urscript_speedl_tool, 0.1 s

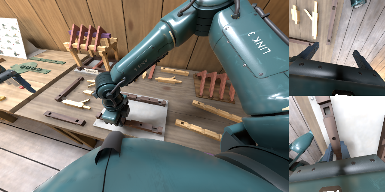R -100 391 203, 1 100 1, 25 -1 97, 23. L -451 259 206, 0 100 0, -25 0 -97, 110. Base. Head -15 48. Camera 442, 0 74 67, 100 0 0

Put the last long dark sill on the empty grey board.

speedl(in_tool([-0.001, 0.000, 0.040, 0.00, 0.00, 0.00]), a=5) # right
rq_move(255) # right
speedl(in_tool([0.000, 0.000, 0.000, 0.00, 0.00, 0.00]), a=5) # left
rq_move(0) # left
set_base([0.000, 0.000, 0.00])
set_head([0.00, 0.00])
